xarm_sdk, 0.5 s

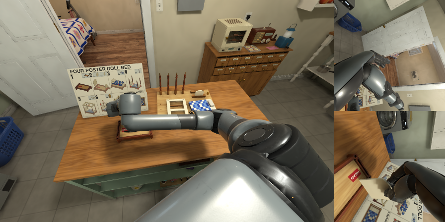R 583 -75 169, 54 -37 -76, 47 88 -9, 0, tips 16 38 123, 24 54 125, 6 54 124, -13 42 56. L 431 153 630, 68 -73 13, -71 -59 38, 96, tips 17 13 122, 29 -106 123, 6 -107 125, -18 -107 121. Base. Head -33 50. Camera 115 -42 659, 54 -35 -76, -54 -84 0
right.set_servo_cartesian([583.0, -75.4, 169.5, -173.1, 40.4, 156.1])
right.set_gripper_position(0)
right.move_thumb(16.4, 38.3, 123.0)
right.move_index(24.1, 53.9, 124.8)
right.move_middle(5.6, 53.8, 124.3)
right.move_ring(-13.5, 42.0, 56.5)
left.set_servo_cartesian([430.8, 152.5, 630.3, 71.5, -66.1, 59.9])
left.set_gripper_position(850)
left.move_thumb(16.8, 12.6, 122.0)
left.move_index(29.1, -106.0, 123.5)
left.move_middle(5.6, -106.9, 124.6)
left.move_ring(-18.0, -107.0, 121.0)
base.move(0.0, 0.0, 0.0)
head.move(-32.8, 49.8)

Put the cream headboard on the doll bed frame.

right.set_servo_cartesian([580.2, -7.6, 131.2, -172.8, 40.5, 162.5])
right.move_thumb(21.4, 62.3, 112.0)
right.move_index(23.1, 39.9, 118.8)
right.move_middle(5.6, 42.8, 118.6)
right.move_ring(-13.5, 43.0, 56.5)
left.set_servo_cartesian([430.7, 152.7, 630.3, 71.4, -66.1, 59.9])
head.move(-32.6, 49.7)
